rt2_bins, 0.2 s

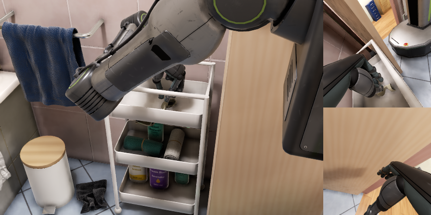R 447 -407 678, 0 0 -100, 100 0 0, 114, tips 18 -13 147, 25 124 148, 5 125 149, -15 125 145, -33 123 122. L 476 486 587, 2 8 -100, -3 100 8, 4, tips 17 -37 149, 28 -59 149, 7 -60 150, -12 -51 67, -26 -49 61. Camera -431 242 1254, 76 22 -61, 28 -96 0

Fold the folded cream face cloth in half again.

0 128 128 128 128 128 128 0 128 128 128 128 128 128 128 128 128 128 128 128 128 128 128 126 148 125 128 130 128 255 128 128 128 128 128 128 128 128 128 128 128 128 128 128 128
